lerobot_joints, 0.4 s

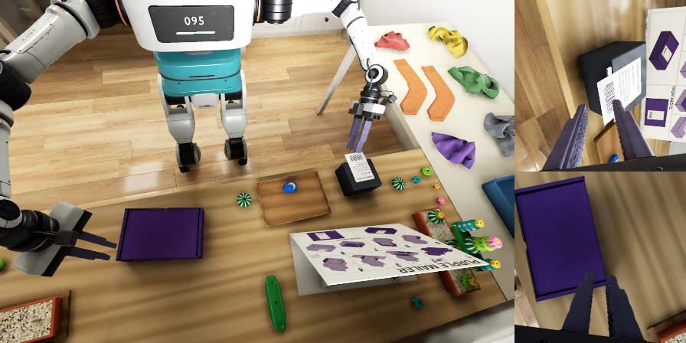R joints 89 37 -82 54 95 -85 -44, 634 -284 176, 12 23 -97, 87 -49 0, 18. L joints 114 118 -128 104 -72 38 -122, 399 527 87, 70 -23 -68, 70 3 71, 36. Torso joints 317. Base. Camera 744 4 819, -38 17 -91, 19 98 11
{"right_j1.pos": 88.8, "right_j2.pos": 36.7, "right_j3.pos": -81.9, "right_j4.pos": 53.8, "right_j5.pos": 95.4, "right_j6.pos": -84.7, "right_j7.pos": -43.8, "right_grip.pos": 14, "left_j1.pos": 113.7, "left_j2.pos": 117.9, "left_j3.pos": -127.9, "left_j4.pos": 103.9, "left_j5.pos": -72.2, "left_j6.pos": 37.7, "left_j7.pos": -121.6, "left_grip.pos": 28, "t1.pos": 316.9, "forward.pos": 0.0, "left.pos": 0.0, "turn_left.pos": 0.0}

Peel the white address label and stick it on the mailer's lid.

{"right_j1.pos": 88.8, "right_j2.pos": 36.7, "right_j3.pos": -81.9, "right_j4.pos": 53.9, "right_j5.pos": 95.4, "right_j6.pos": -84.7, "right_j7.pos": -43.8, "right_grip.pos": 14, "left_j1.pos": 116.6, "left_j2.pos": 114.7, "left_j3.pos": -131.4, "left_j4.pos": 101.6, "left_j5.pos": -72.3, "left_j6.pos": 36.2, "left_j7.pos": -120.3, "left_grip.pos": 17, "t1.pos": 317.0, "forward.pos": 0.1, "left.pos": 0.0, "turn_left.pos": 0.0}
